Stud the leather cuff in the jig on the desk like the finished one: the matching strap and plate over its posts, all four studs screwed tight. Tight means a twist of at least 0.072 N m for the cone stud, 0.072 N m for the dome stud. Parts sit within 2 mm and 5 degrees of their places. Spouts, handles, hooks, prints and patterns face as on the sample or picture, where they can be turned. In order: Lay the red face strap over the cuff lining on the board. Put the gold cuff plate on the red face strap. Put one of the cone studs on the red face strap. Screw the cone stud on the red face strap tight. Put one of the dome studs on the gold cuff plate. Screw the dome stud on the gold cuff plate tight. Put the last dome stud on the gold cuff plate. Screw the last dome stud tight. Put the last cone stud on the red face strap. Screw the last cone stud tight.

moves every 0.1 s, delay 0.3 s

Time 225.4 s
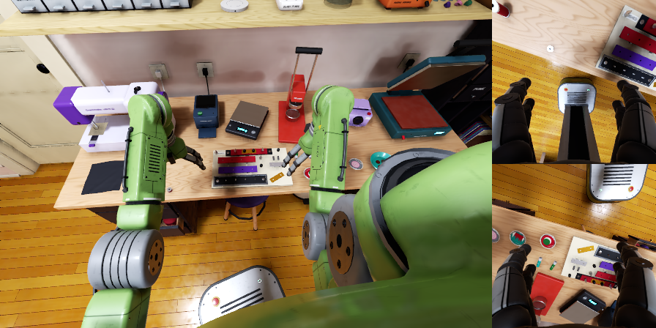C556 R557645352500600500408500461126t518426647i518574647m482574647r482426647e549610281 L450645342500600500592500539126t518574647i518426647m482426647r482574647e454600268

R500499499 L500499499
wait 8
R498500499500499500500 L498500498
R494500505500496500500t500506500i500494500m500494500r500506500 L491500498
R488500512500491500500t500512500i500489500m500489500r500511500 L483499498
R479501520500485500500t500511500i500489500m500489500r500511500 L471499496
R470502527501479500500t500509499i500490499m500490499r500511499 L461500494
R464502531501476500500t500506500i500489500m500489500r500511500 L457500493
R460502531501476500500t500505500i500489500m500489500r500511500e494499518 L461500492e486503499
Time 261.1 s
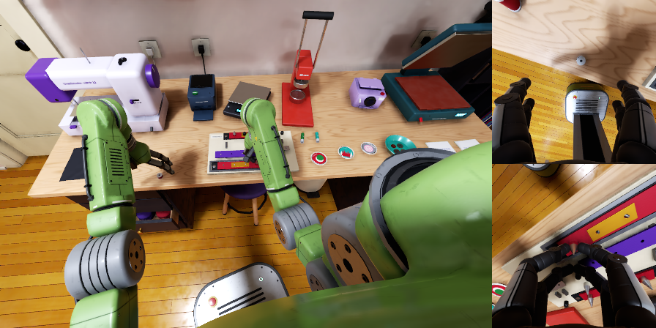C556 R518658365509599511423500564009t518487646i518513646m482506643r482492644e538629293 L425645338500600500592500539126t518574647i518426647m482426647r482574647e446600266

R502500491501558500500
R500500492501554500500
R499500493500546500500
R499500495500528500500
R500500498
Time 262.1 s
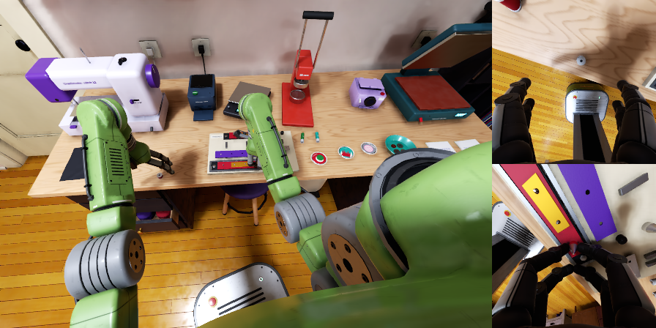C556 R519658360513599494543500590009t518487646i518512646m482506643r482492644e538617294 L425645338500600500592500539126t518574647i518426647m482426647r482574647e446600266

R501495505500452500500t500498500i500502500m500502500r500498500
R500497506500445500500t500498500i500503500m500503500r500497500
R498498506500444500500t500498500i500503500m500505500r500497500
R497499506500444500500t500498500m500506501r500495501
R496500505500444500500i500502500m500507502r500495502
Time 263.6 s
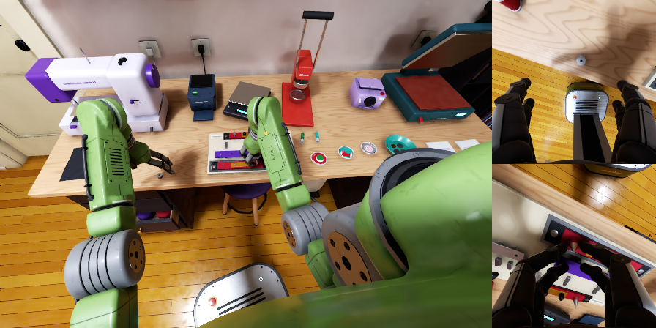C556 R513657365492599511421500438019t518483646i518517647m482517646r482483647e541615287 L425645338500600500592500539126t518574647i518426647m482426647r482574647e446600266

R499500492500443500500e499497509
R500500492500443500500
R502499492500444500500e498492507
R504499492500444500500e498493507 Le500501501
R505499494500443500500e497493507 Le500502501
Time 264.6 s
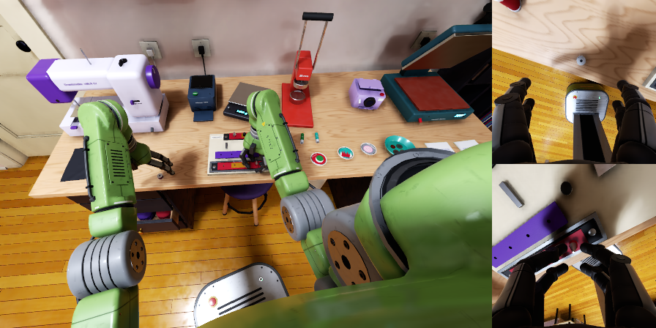C556 R514658357496599487594500465019t518483646i518517647m482517646r482483646e540608293 L425646338500600500592500539126t518574647i518426647m482426647r482574647e446601266

R502503499500482500500
hold
hold
hold
hold
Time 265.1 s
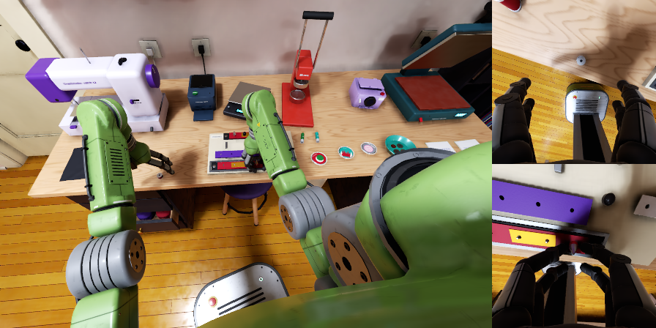C556 R516659357504599486597500526019t518483646i518517647m482517646r482482646e539607293 L425645338500600500592500539126t518574647i518426647m482426647r482574647e446601266

Rt500504500i500495500m500496500r500505500
R500499499500502500500
R500499499500505500500t500504500i500495500m500495500
R499499500501510500500i500496499m500497499r500503499
R497500500501524500500t500505498i500492496m500493497r500507497
R495500499500538501500t500508497i500488495m500490496r500510496
R494499500500547501500
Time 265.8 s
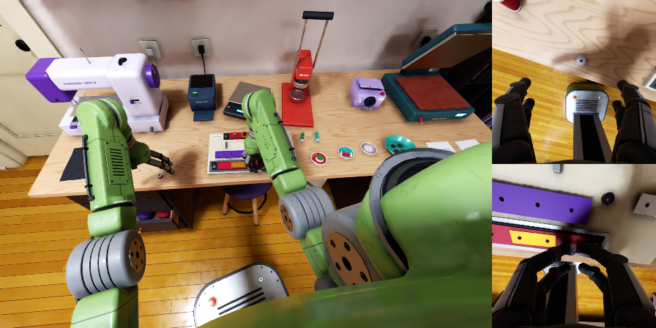C556 R516658357503599486597500522012t518486647i518514647m482514646r482487646e539607293 L425645338500600500592500539126t518574647i518426647m482426647r482574647e446601266

R494499502500553500500t500508497i500488496m500494498r500506498e502510499
R494499503500556500500e502510498 Le500499501
R495499504500556500500
R497499505500556500500
R498499506500556500500
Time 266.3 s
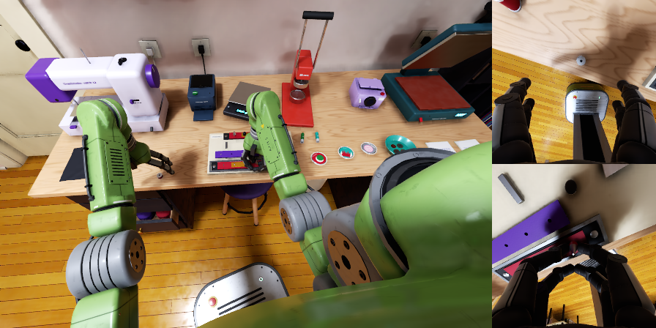C556 R513659358493599488588500452009t518487646i518512646m482506644r482494644e540612293 L425645338500600500592500539126t518574647i518426647m482426647r482574647e446601266

R499499506500556500500
R501499506500556500500
R502499506500556500500
R504499506500556500500
R505500505500556500500
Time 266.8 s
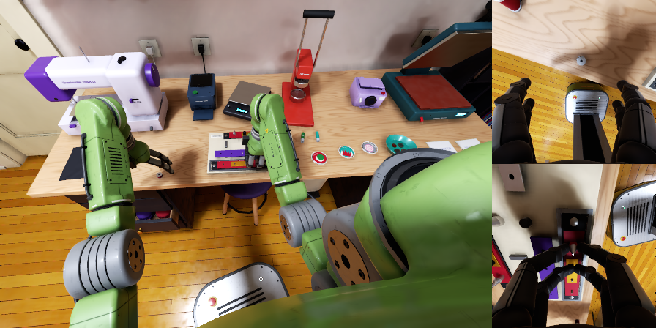C556 R511657361486599500502500400009t518487646i518512647m482506644r482494644e540621291 L425644338500600500592500539126t518574647i518426647m482426647r482574647e446600266

R506500504500556500500
R507499502500557500500e498501500
R508499501500557500500e498497500
R508499499500556500500e498494500 Le500501501
R508500498500556500500
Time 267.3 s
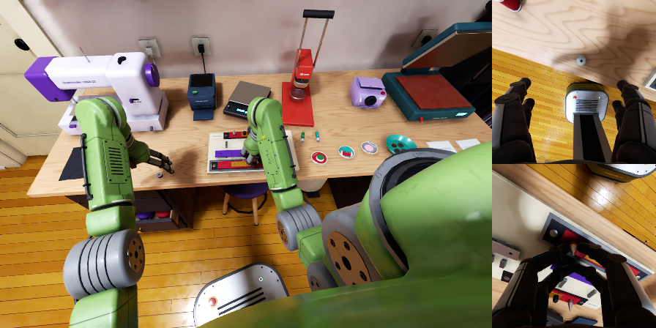C556 R513658365493599512414500449009t518487646i518512647m482506644r482494644e540629291 L425644338500600500592500539126t518574647i518426647m482426647r482574647e446600266

R507500496500556500500
R506499495500556501500
R505499494500556501500
R504499493500556500500
R503499492500556500500
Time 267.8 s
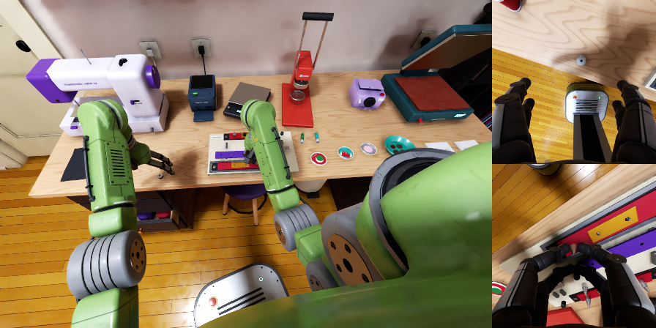C556 R517659365507599512414500551009t518487646i518512647m482506644r482494644e538629292 L425646338500600500592500539126t518574647i518426647m482426647r482574647e446601266

R501499491500556500500
R500499491500556500500
R499499492500555500500
R498499494500547500500
R497499495500537500500
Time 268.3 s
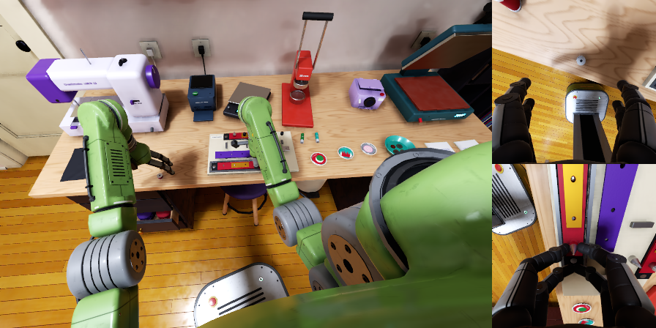C556 R519659361514599500502500600009t518487646i518512647m482506644r482494644e537622293 L425645338500600500592500539126t518574647i518426647m482426647r482574647e446601266

R498499497500521500500
hold
hold
hold
hold
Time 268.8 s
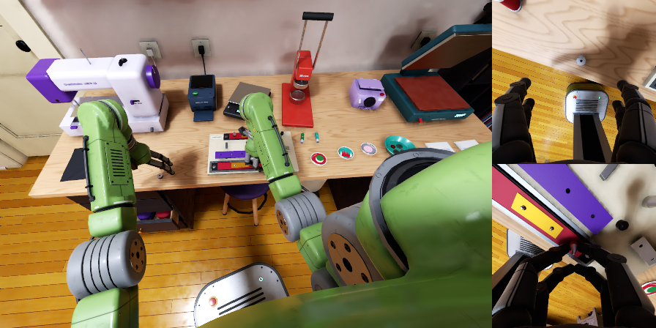C556 R518659358510599490570500571009t518487646i518512647m482506644r482494644e538616294 L425645338500600500592500539126t518574647i518426647m482426647r482574647e446601266

R501497499501495500500t500504498i499494498m500498499r500502499
R501496500501486500500t500499500i500499500m500499500r500501500
R502495503500469500500i500501500m500501500r500499500
R503496505500453500500t500499500i500502500m500502500r500498500
R502497505500446500500t500498500i500503500m500503500r500497500
R501498506500444500500t500497500i500505500m500506501r500494501
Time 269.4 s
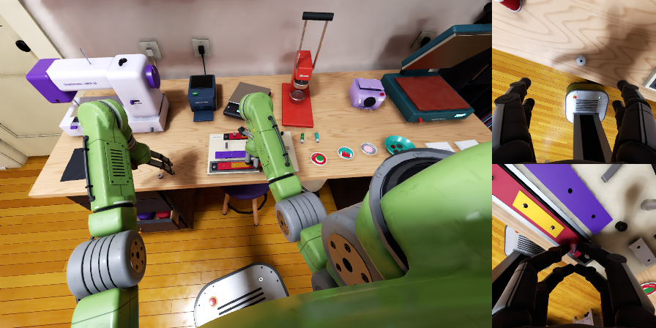C556 R519658359511599492564499577011t518486646i518513647m482507644r482493644e538616294 L425645338500600500592500539126t518574647i518426647m482426647r482574647e446601266

R500499506500444500500m500507502r500493502
R498500506500444500500m500506502r500494502
R496499506500444500500m500504501r500495501
R496499505500445500500m500503501
R495500503500445500500i500500499
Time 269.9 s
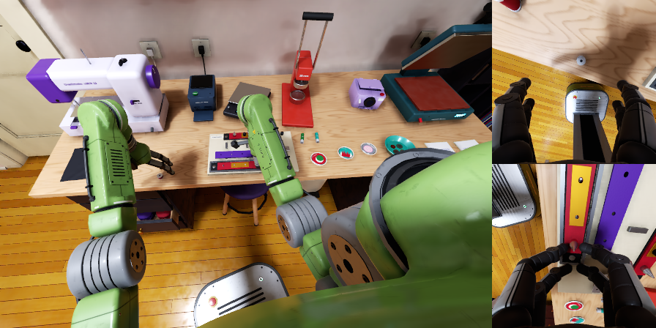C556 R519657363513599504471500596018t518483646i518517647m482512645r482488645e538615290 L425645338500600500592500539126t518574647i518426647m482426647r482574647e446601266

R494499502501444500500
R493499501501444500500
R493500499500444500500e502502499
R493499497500444500500e502503502
R493499496500444500500e501502503
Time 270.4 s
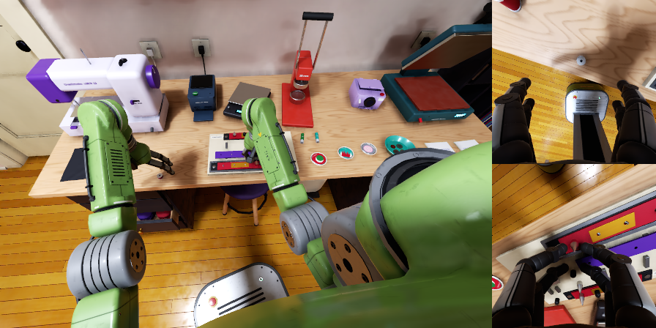C556 R516657366503599514403500522019t518483646i518518646m482517647r482483646e540615287 L425645338500600500592500539126t518574647i518426647m482426647r482574647e446601266

R494499495500444500500e501499504
R496500493500445500500e500498506
R497499493500444500500e500498507
R498499492500444500500e499495507
R500499492501444500500
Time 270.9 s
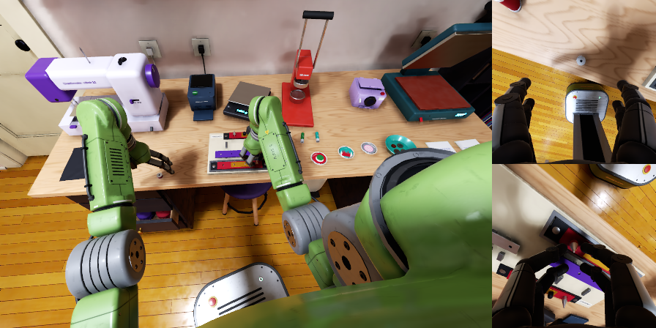C556 R512657364490599509433500426019t518483646i518518646m482517647r482483646e541614287 L425645338500600500592500539126t518574647i518426647m482426647r482574647e446601266

R501500492501444500500e498494507
R503500492500444500500e497496509 Le500502501
R504499493500444500500
R505499494500444500500e497493507
R506500494500444500500e496497506
